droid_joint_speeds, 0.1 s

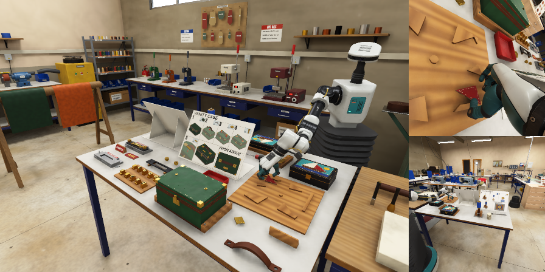R joints 59 29 43 -8 -82 43, 566 -589 845, -16 7 -98, 38 -92 -13, 28, tips 16 17 107, 16 77 107, 7 44 74, -10 40 66, -21 39 60. Torso joints 272. Base. Camera 1557 -809 1457, -92 -9 -37, -10 100 0

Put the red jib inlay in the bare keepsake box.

[-0.07, -0.01, 0.01, 0.02, 0.05, 0.04, 0.70, 0.000, 0.000, 0.000, 0.000, 0.000, 0.000, 0.000, 0.000, 0.000, 0.000, 0.000, 0.000, 0.000, 0.000, 0.000, 0.000, 0.000, 0.000, 0.00]
